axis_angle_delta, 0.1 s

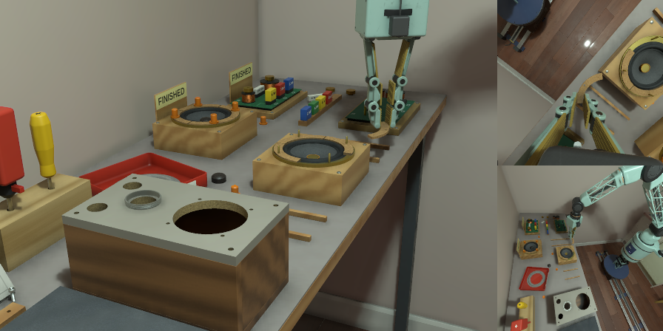R 906 -180 940, 1 0 -100, 84 54 1, 17. Camera 614 1003 1316, 42 -83 -38, -90 -45 -2

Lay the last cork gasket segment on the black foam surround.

position: 0.5 2.4 3.0; rotation: 0.04 0.08 -1.00 6.9; gripper: 1.5
